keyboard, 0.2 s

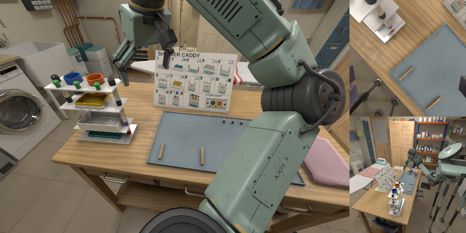R -78 163 353, -18 96 21, 77 0 64, 120. Base. Head 8 42. Camera 493, 0 68 74, 100 0 0

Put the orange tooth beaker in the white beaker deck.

esc
